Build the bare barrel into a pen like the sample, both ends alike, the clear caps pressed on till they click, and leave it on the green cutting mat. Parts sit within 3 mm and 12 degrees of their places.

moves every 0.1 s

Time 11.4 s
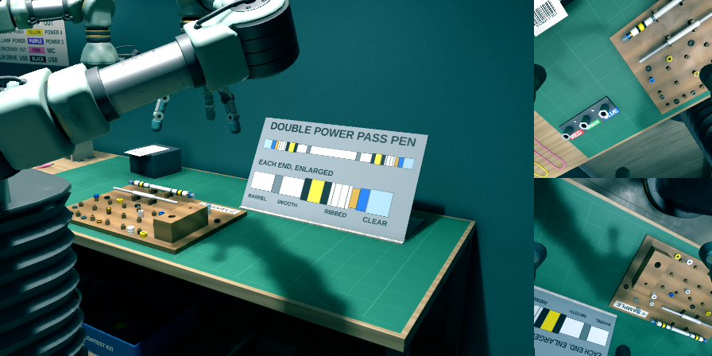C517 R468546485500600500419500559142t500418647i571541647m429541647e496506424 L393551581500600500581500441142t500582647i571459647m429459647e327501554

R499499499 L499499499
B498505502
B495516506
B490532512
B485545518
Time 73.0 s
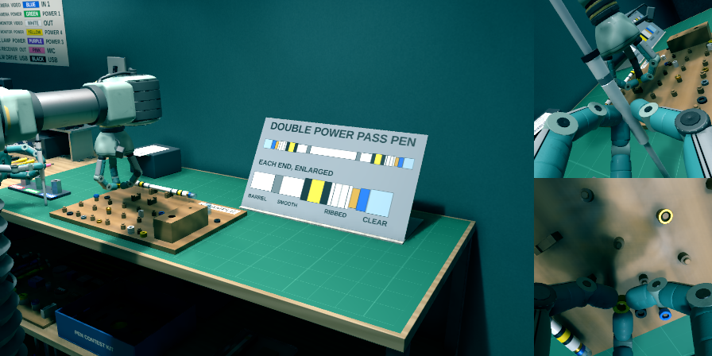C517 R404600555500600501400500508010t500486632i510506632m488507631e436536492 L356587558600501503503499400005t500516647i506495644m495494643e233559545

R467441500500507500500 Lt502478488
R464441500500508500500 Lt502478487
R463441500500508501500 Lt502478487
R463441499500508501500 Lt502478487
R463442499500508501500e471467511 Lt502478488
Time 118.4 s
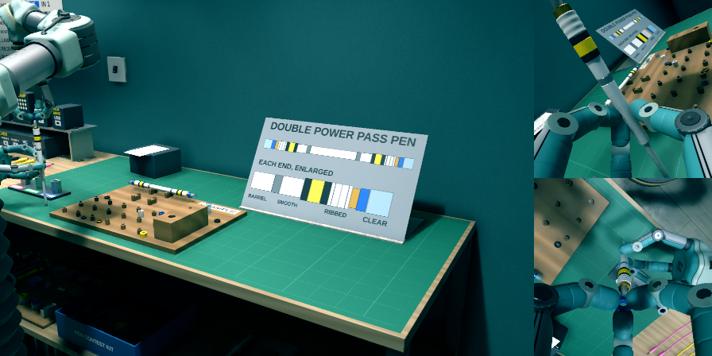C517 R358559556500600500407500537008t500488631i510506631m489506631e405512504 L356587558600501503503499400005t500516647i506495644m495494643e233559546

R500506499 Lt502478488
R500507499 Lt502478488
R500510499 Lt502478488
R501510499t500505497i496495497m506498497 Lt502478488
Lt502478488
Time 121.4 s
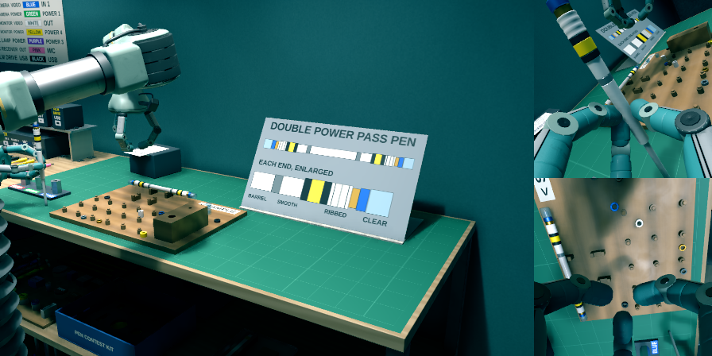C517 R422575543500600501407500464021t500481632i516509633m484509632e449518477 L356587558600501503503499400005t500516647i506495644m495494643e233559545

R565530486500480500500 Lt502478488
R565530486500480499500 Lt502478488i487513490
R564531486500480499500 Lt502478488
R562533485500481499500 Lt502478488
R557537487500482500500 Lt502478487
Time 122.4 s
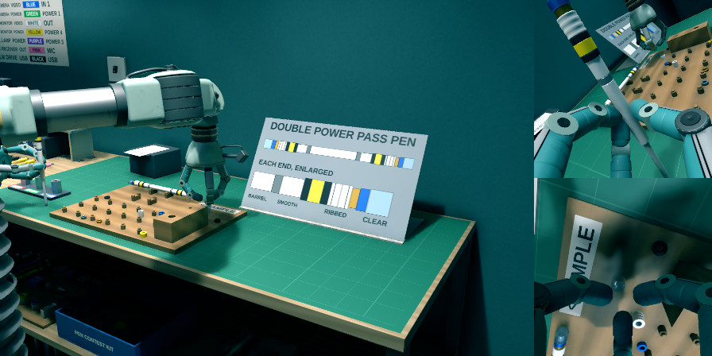C517 R463604534500600500431500428021t500481632i516509633m484509632e460533465 L356587558600501503503499400005t500516647i506495644m495494643e233559545

R500502499501500500500 Lt502478488
Lt502478488
Lt502478488
Lt502478488
R500499500 Lt502478488i487513490
R499499503 Lt502478488
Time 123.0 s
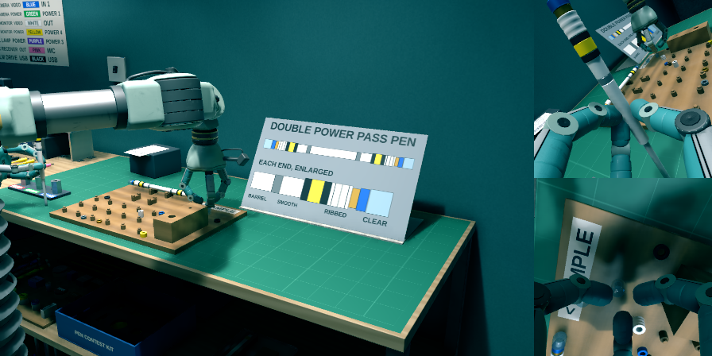C517 R463605534500600501431500428021t500481632i516509633m484509632e460534464 L356587558600501503503499400005t500516647i506495644m495494643e233559545

R499499504 Lt502478488
Lt502478487
R499501501 Lt502478487
R499506500 Lt502478487
R500510499 Lt502478488
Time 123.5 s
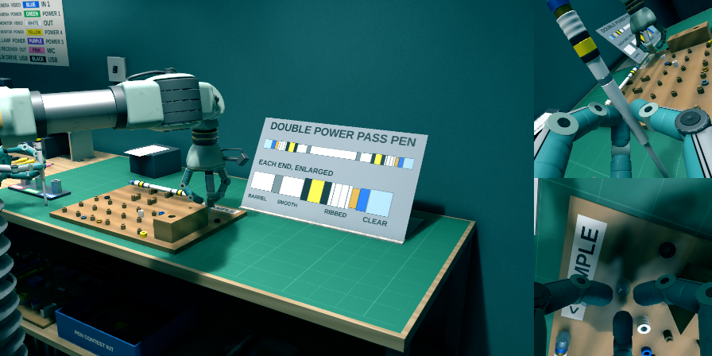C517 R463606536500600501431500428021t500481632i516509633m484509632e459535466 L356587558600501503503499400005t500516647i506495644m495494643e233559545

R500513499 Lt502478488
R500512499 Lt502478488
R500511499 Lt502478488
R500508499 Lt502478488
Lt502478487
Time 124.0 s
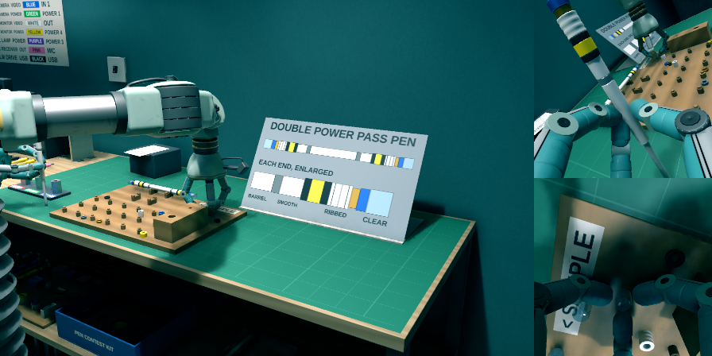C517 R463611536500600501431500428021t500481632i516509633m484509632e459538466 L356587558600501503503499400005t500516647i506495644m495494643e233559545

Lt502478487
Lt502478487
Lt502478488
Lt502478488
Rt500504500i496498500m504498500 Lt502478488
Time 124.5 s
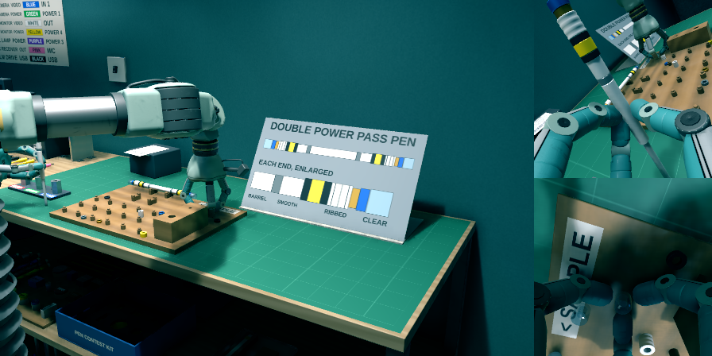C517 R463611536500600501431500428021t500481632i516509633m484509632e459538466 L356587558600501503503499400005t500516647i506495644m495494643e233559545

Rt500505500 Lt502478488
Rt500505500i495497500m504498500 Lt502478488
Rt500504500i495497500m504498500 Lt502478487
Rt500499500i498499500m504497500 Lt502478487
Rt500505496i492496494m508496494 Lt502478487
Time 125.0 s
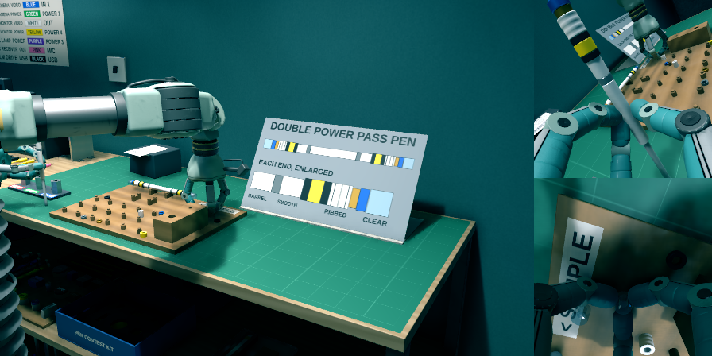C517 R463611536500600501431500428011t500486633i512507634m488507633e459538466 L356587558600501503503499400005t500516647i506495644m495494643e233559545

Rt500511492i485491487m515492487 Lt502478487
Ri485492487m514492487 Lt502478488
Rt500509494i487493489m512493490 Lt502478488
Lt502478488
R499498499 Lt502478488
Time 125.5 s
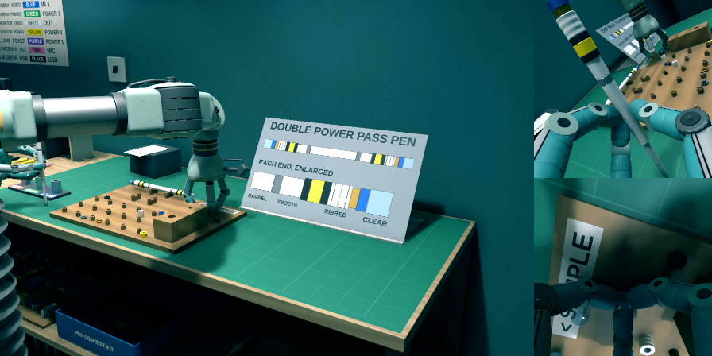C517 R463611536500600501431500428009t500487631i511506632m489506632e459538466 L356587558600501503503499400005t500516647i506495644m495494643e233559545

R499493499 Lt502478488
R499485499 Lt502478487
R497474500 Lt502478487i487513489
R492465500500501500500 Lt502478487
R478459504500505500500 Lt502478488
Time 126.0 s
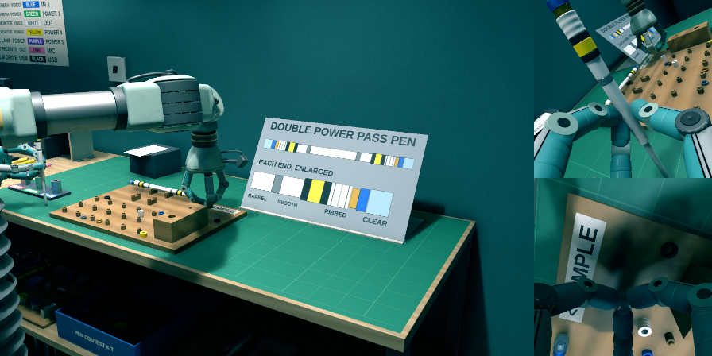C517 R462605536500600501430501428009t500487631i511506632m489506632e459534466 L356587558600501503503499400005t500516647i506495644m495494643e233559545

R462459506500510500500 Lt502478488i488513490
R449461509500514500500 Lt502478488
R442464510500517500500 Lt502478488
R440466511500519501500e485488522 Lt502478488
R440467511499520501500 Lt502478488
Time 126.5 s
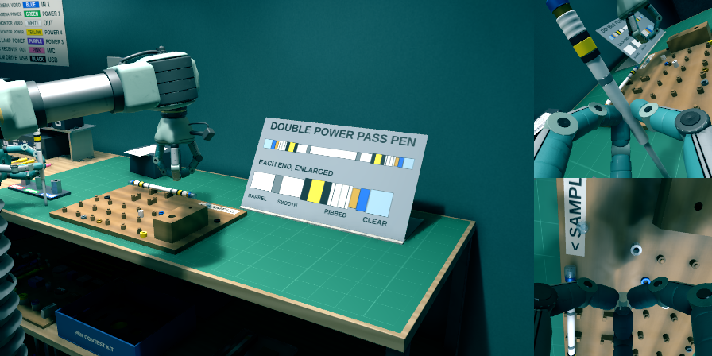C517 R443589540500600501418501443009t500487631i511506632m489506632e456525470 L356587558600501503503499400005t500516647i506495644m495494643e233559545

R440467511500520501500t500510494i485491488m514492489 Lt502478488
R440466511500519500500t500511493i484490486m515491487 Lt502478488i487513490
R440466510500519500500t500513491i482489484m517490485 Lt502478488
R440466511500519500500 Lt502478488
R441467510500520501500 Lt502478487
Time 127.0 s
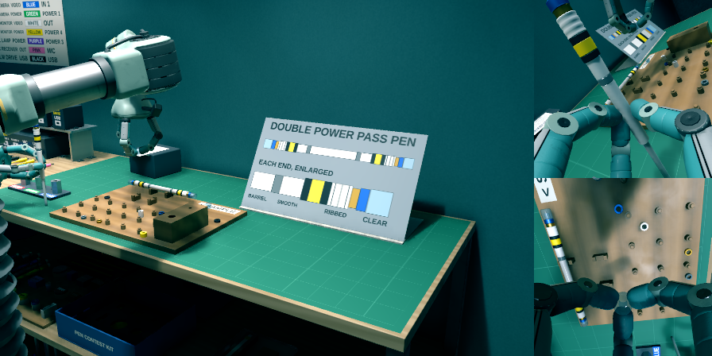C517 R418576544501600501405501468009t500487631i511506632m489506632e447519480 L356587558600501503503499400005t500516647i506495644m495494643e233559545

R441467511500519501500t500511492i484490486m515491487 Lt502478487
R441467510500519501500t500508495i487492490m511493491 Lt502478488
R440467510500519500500 Lt502478488
R440467510500520500500 Lt502478488
R440468511500520501500t500509494i486492489m512492490 Lt502478488
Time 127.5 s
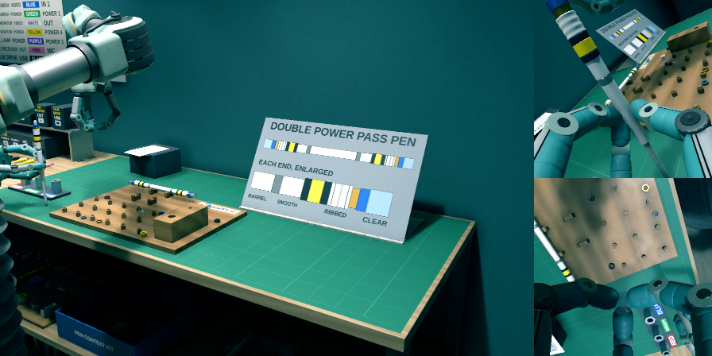C517 R393563549501600500400501495009t500487631i511506632m489506632e432511491 L356587558600501503503499400005t500516647i506495644m495494643e233559545

R439472511500519501500t500508495i487492490m511493491 Lt502478488
R438478511500519501500 Lt502478488
R438485511500519500500 Lt502478488
R441491510501519500500 Lt502478488
R450497508501518500500 Lt502478488
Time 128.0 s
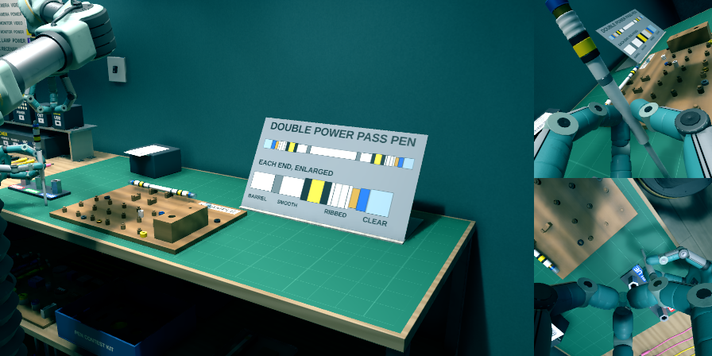C517 R368554554500600500403500523009t500487631i511506632m489506632e412506500 L356587558600501503503499400005t500516647i506495644m495494643e233559545

R461500506501516501500 Lt502478488
R476501503500511501500 Lt502478488
Lt502478488
Lt502478488
Lt502478488
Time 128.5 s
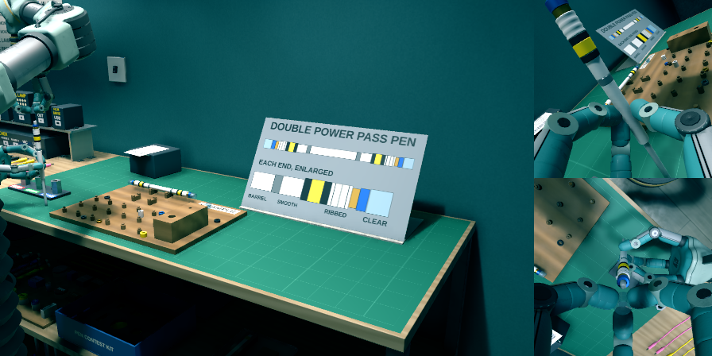C517 R357555556500600500407500537009t500487631i511506632m489506632e403507503 L356587558600501503503499400005t500516647i506495644m495494643e233559546

R501499499501500500500 Lt502478488
Lt502478488
Lt502478487
Lt502478487
Lt502478488
Lt502478488
Lt502478488
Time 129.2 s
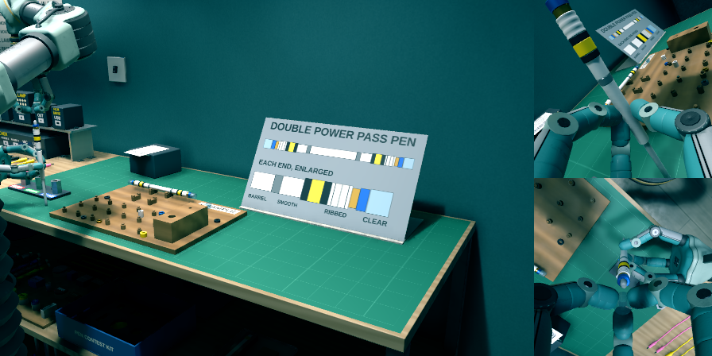C517 R357555556500600501407500537009t500487631i511506632m489506632e403507503 L356587558600501503503499400005t500516647i506495644m495494643e233559546

R501499498 Lt502478488
Lt502478488
Lt502478488
Lt502478488
Lt502478488
Lt502478488
R500503499 Lt502478488
R500509498 Lt502478488
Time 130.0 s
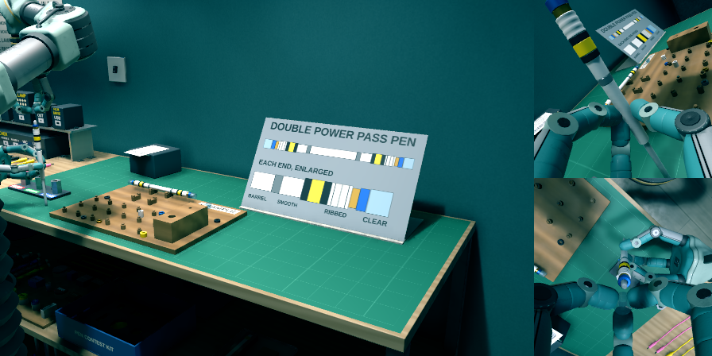C517 R357555556500600501407500537009t500487631i511506632m489506632e404508503 L356587558600501503503499400005t500516647i506495644m495494643e233559546

R500512498 Lt502478488
R500511498 Lt502478488
R500508499 Lt502478488
R500507498 Lt502478488
R500506498 Lt502478488
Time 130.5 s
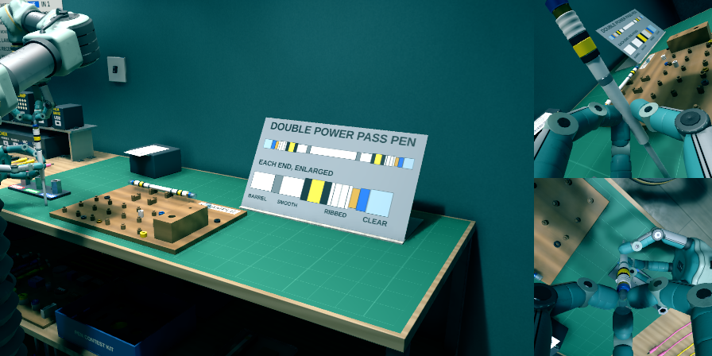C517 R357560556500600501407500537009t500487631i511506632m489506632e405511504 L356587558600501503503499400005t500516647i506495644m495494643e233559546

R500506498 Lt502478488
R501506499 Lt502478488
R501506499 Lt502478488
R501506499t500509495i487491489m512492490 Lt502478488
R500507499t500511493i485490486m514491488 Lt502478488
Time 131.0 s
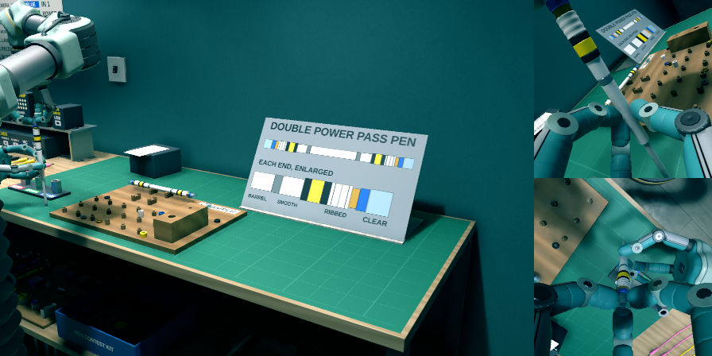C517 R357561556500600501407499537009t500487631i511506632m489506631e405512504 L356587558600501503503499400005t500516647i506495644m495494643e233559546

R500507500t500513492i482489484m516490486 Lt502478488
R501507500t500514491i481488483m517489485 Lt502478488
R501507499 Lt502478488i488513490
R501506499 Lt502478488
Lt502478488
Rm518489485 Lt502478487i487514489
Lt502478488
Lt502478488
Lt502478488i488513490
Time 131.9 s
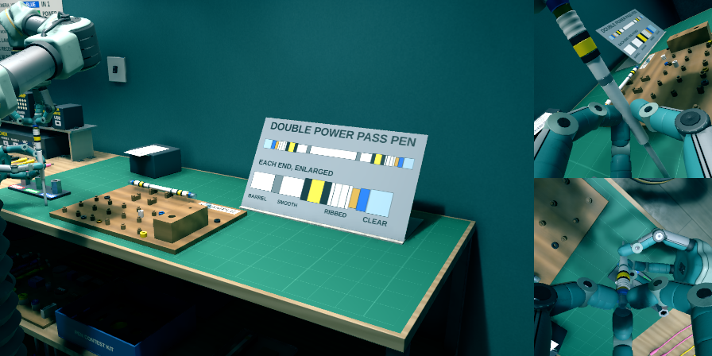C517 R357562556500600501407499537009t500487631i512506631m489506631e405512504 L356587558600501503503499400005t500516647i506495644m495494643e233560546

R500503499 Lt502478488
R500500499 Lt502478488
R500498499 Lt502478488
Lt502478487i487513489
R501498498 Lt502478487
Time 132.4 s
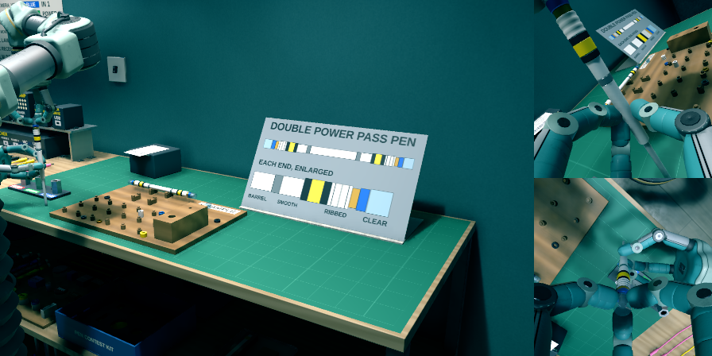C517 R357562556500600501407500537009t500487632i511506632m489506631e405512504 L356587558600501503503499400005t500516647i506495644m495494643e233559546

Rt500513491i483489485m516490487 Lt502478488
Rt500509494i487491489m511492491 Lt502478488
Lt502478488
Lt502478488
Rm511493491 Lt502478488
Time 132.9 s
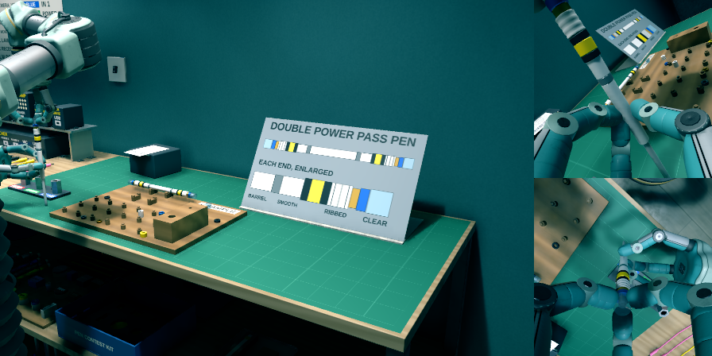C517 R357561556500600501407500537009t500487632i511506632m489506631e405512504 L356587558600501503503499400005t500516647i506495644m495494643e233559546

Lt502478488
Lt502478488
R500498499 Lt502478488
R500497499 Lt502478488
Lt502478488
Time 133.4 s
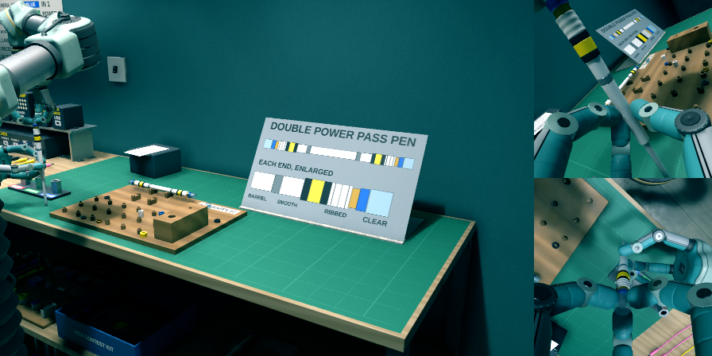C517 R357561556500600501407500537009t500487632i511506632m489506631e405512504 L356587558600501503503499400005t500516647i506495644m495494643e233559546

R500497498m512492491 Lt502478488i488513490
Rt500511492i485490487m514491489 Lt502478488
Rt500513491i483489485m515490487 Lt502478488
Ri482489484m516490486 Lt502478488
Lt502478488
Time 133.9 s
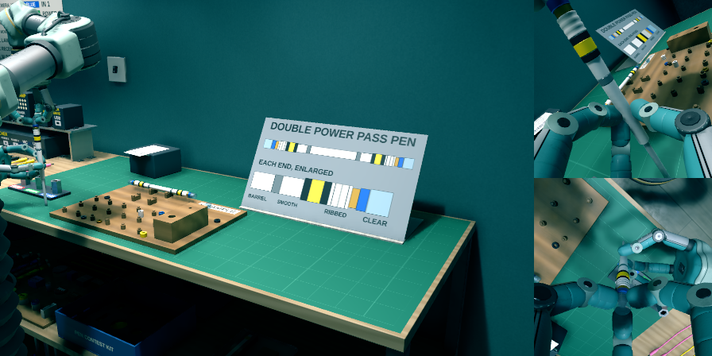C517 R357561556500600501407500537009t500487632i511506632m489506632e405512504 L356587558600501503503499400005t500516647i506495644m495494643e233559546

Lt502478488
Lt502478488
Rt500510493i487492489m512492490 Lt502478488
Rt500503498i495497497m504497497 Lt502478488
R501499499t500499500i501500500m499500500 Lt502478488
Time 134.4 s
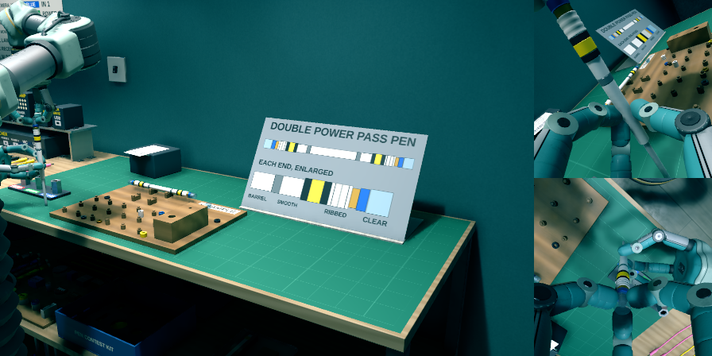C517 R357561556500600501407500537009t500487632i512506632m489506632e405512504 L356587558600501503503499400005t500516647i506495644m495494643e233559546

R501498499t500498500i502501500m498501500 Lt502478488
R501497498500499500500t500497500i503502500m497502500 Lt502478488
R500490498500494500500 Lt502478488
R502483496500487500500m499501500 Lt502478488
R510479490500481500500m499501500e507488494 Lt502478488
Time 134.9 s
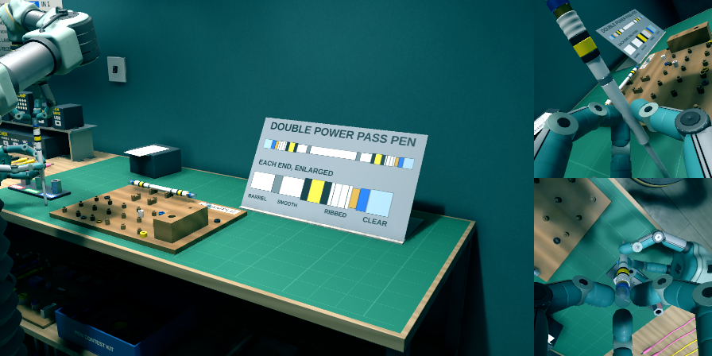C517 R357558556500600501404500529016t500483632i515508633m486508632e405510504 L356587558600501503503499400005t500516647i506495644m495494643e233559546

R520479482500477500500 L500500499t502478488
R530486474500475500500i500501500 L500492498t502478488
R535495470500475500500t500499501 L501482498t502478488
R535508469500475500500 L501471498t502478488
R532518470499475499500 L501467498497500500500t502478488
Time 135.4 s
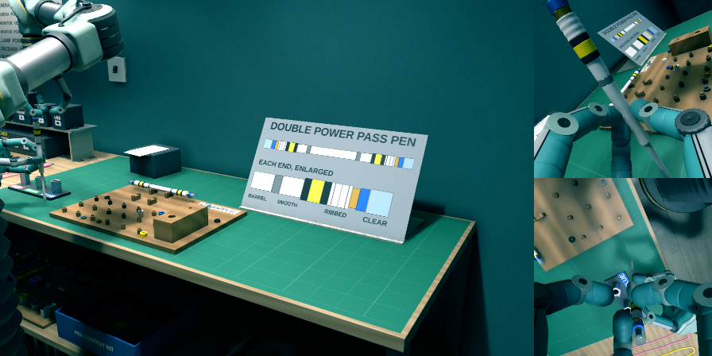C517 R370555546500600501400500495018t500483633i515509633m485508632e418507497 L356582558600502503503499400005t500516647i506495644m494495643e232558545

R529528474499475499500 L500474498479500500500t502478487m508512492
R525535477499475499500 L500485497457500499500t502478487
R523539480500475500500m499501501 L500494497440500499500t502478487
R521541481500475500500 L501498496433500499500t502478488
R521541482500475500500 L501498496432500499500t502478487
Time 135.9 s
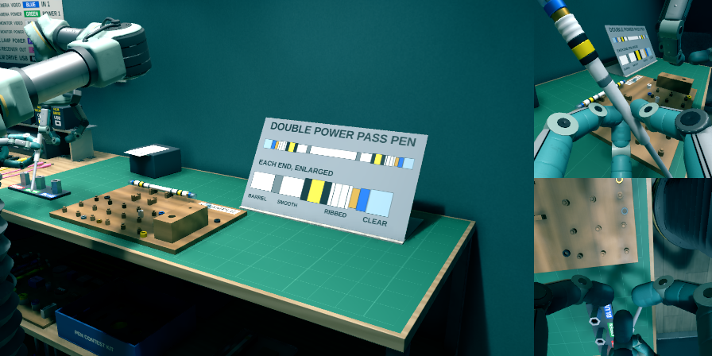C517 R380571537500600501409500459018t500482633i515509633m485509633e432515492 L356577557600502502503437422005t500516647i506494643m494494643e231552546

R520540482500475500500 L501499496432500499500t502478487
R520541482500475500500 L500499496431499499500t500480489i485511489m515511489
R519541482500475500500 L500499496431499499500
R519542484500475500500 L501499496431500499500
R517543485500475500500 L501498496431500498500
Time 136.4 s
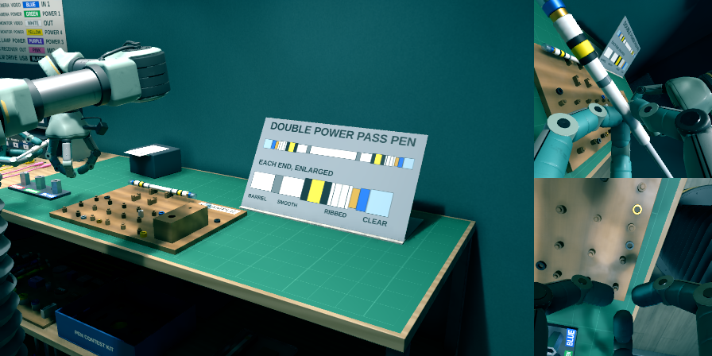C517 R388588531500600501429500430018t500482633i515509633m485509633e442525486 L356577556600501500501400509005t500516647i505494643m494494643e232549548

R514544487500476500500 L501499497431500499500
R512543489500479500500 L500499497431500499500e506493505
R507536492500485500500 L500498496431500499500
R505527495 L500498496431500499500
R502516497 L501499496431500499500
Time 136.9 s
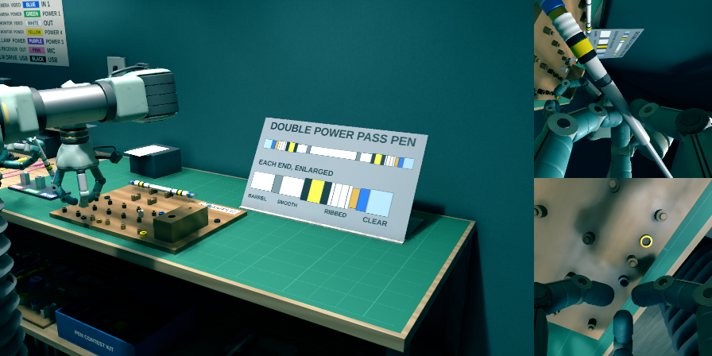C517 R392604528500600500447500415018t500482633i515509633m485509633e446534483 L356577556600499501499453588005t500516647i505494643m494494643e234547549

L501500496435500499500
R500502499 L501506497453500499500
L500512498
R500499499 L500517498
L500517498
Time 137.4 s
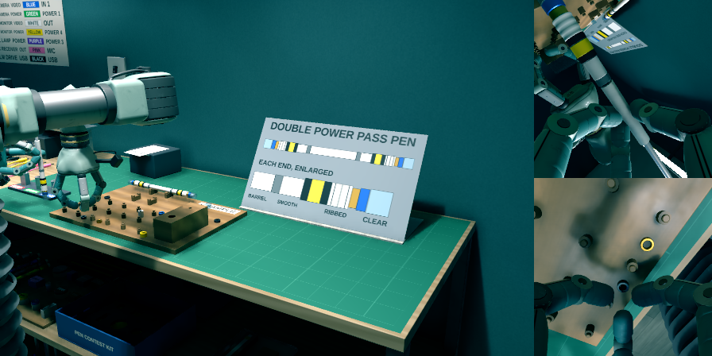C517 R392605528500600500447500415018t500482633i515509633m485509633e446535483 L356581555600498501499502600005t500516647i505494643m494494643e235549550

L500512498
hold
hold
hold
hold
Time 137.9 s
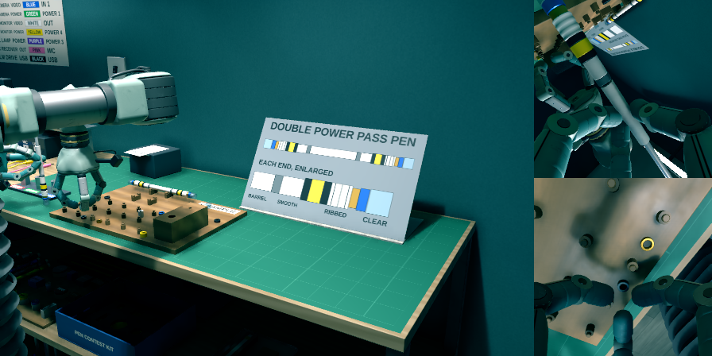C517 R392605528500600500447500415018t500482633i515509633m485509633e446535483 L356584555600498501499502600005t500516647i505494643m494494643e236550550

L501499499
L501500499501499501500
L501502499501499502500
L501503498
L500503498
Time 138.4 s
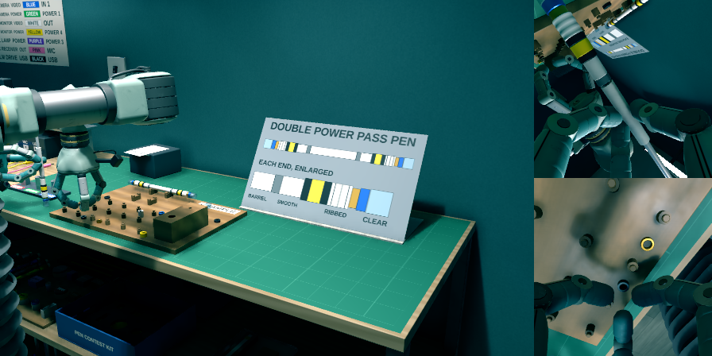C517 R392605528500600500447500415018t500482633i515509633m485509633e446535483 L356585555600500502498501600005t500516647i505494643m494494643e236550550

L500503498
L500503499
L500498499
hold
L500498499
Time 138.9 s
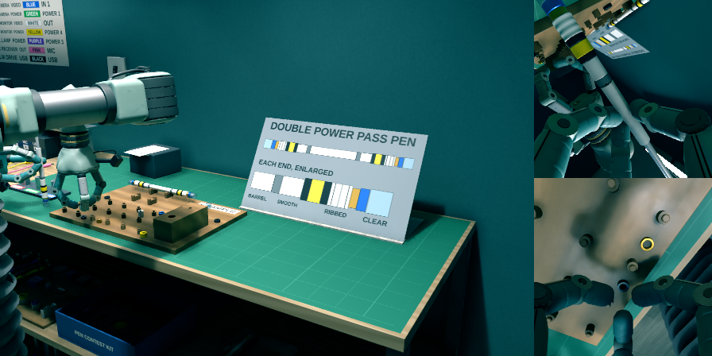C517 R392605528500600500447500415018t500482633i515509633m485509633e446535483 L356585555600500502498501600005t500516647i505494643m494494643e236551550

hold
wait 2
R500504498 L501501498
R499510498 L501502498
R499514498
R500515498 L500502499
